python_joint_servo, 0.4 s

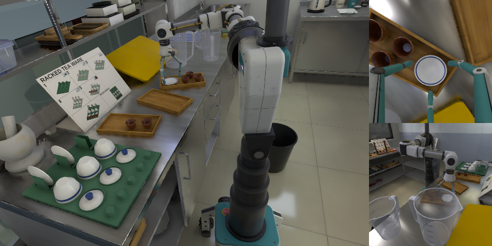R joints 75 91 -78 99 89 -83 -3, 423 -646 890, 0 0 -100, 98 19 0, 109, tips 0 -61 199, 53 30 200, -53 30 200. Torso joints 338. Base. Camera 147 618 1475, 13 -80 -59, -99 -10 -9
arm.servo_j([1.302, 1.592, -1.370, 1.723, 1.550, -1.457, -0.054])
arm.gripper.move(0.109)
arm.move_thumb(0.000, -0.061, 0.199)
arm.move_index(0.053, 0.030, 0.200)
arm.move_middle(-0.053, 0.030, 0.200)
torso.move(0.338)
base.move(0.000, 0.000, 0.000)

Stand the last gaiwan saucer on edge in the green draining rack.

arm.servo_j([1.274, 1.587, -1.388, 1.717, 1.542, -1.409, -0.054])
arm.gripper.move(0.097)
arm.move_thumb(0.000, -0.052, 0.199)
arm.move_index(0.046, 0.026, 0.199)
arm.move_middle(-0.046, 0.026, 0.200)
